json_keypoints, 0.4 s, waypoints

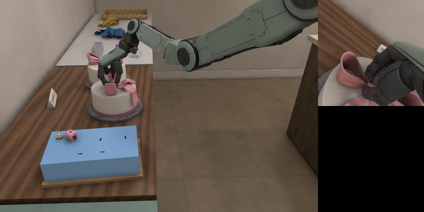R 808 -127 997, -1 3 -100, 80 60 1, 13, tips 19 39 149, 31 73 150, 8 70 150, -14 52 68. Base. Camera 14 631 1523, 50 -70 -51, -82 -58 -1
{"arm": {"points": [809.2, -130.6, 1117.4, 794.5, -136.8, 997.3, 821.1, -117.1, 997.6], "thumb": [19.0, 39.3, 149.0], "index": [31.3, 72.7, 150.1], "middle": [8.2, 70.4, 150.1], "ring": [-14.2, 52.2, 67.7]}, "base": [0.0, 0.0, 0.000]}

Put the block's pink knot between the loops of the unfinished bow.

{"arm": {"points": [806.8, -124.3, 1150.6, 782.5, -138.1, 1030.4, 828.4, -103.0, 1031.0], "thumb": [18.9, 27.0, 149.0], "index": [31.3, 85.6, 150.0], "middle": [8.2, 85.2, 150.0], "ring": [-14.2, 50.8, 74.7]}}
